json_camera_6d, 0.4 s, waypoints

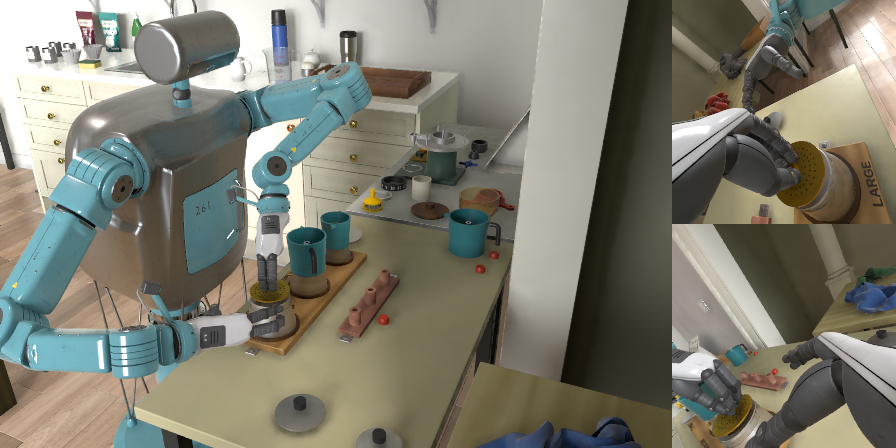R -157 153 1063, 19 -13 97, 98 6 -18, 96, tips 15 -12 123, 24 105 125, 7 107 125. L -130 116 1194, 1 90 44, -9 -44 90, 4, tips 16 -37 124, 23 -57 125, 7 -54 125. Base. Camera 740, -2 -90 -44
{"right": {"position": [-0.157, 0.153, 1.063], "rotation": [0.038, -0.989, -0.141, 0.982, 0.064, -0.179], "gripper": 0.096, "thumb": [0.015, -0.012, 0.123], "index": [0.024, 0.105, 0.125], "middle": [0.007, 0.107, 0.125]}, "left": {"position": [-0.130, 0.116, 1.194], "rotation": [-0.996, 0.051, -0.072, -0.087, -0.436, 0.896], "gripper": 0.004, "thumb": [0.016, -0.037, 0.124], "index": [0.023, -0.057, 0.125], "middle": [0.007, -0.054, 0.125]}, "base": [0.000, 0.000, 0.000]}

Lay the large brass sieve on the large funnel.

{"right": {"position": [-0.157, 0.153, 1.063], "rotation": [0.038, -0.989, -0.141, 0.982, 0.063, -0.179], "gripper": 0.096, "thumb": [0.015, -0.012, 0.124], "index": [0.024, 0.106, 0.125], "middle": [0.006, 0.107, 0.125]}, "left": {"position": [-0.130, 0.125, 1.198], "rotation": [-0.996, 0.051, -0.071, -0.086, -0.436, 0.896], "gripper": 0.001, "thumb": [0.016, -0.044, 0.122], "index": [0.023, -0.053, 0.123], "middle": [0.006, -0.052, 0.124]}, "base": [0.000, 0.000, 0.000]}
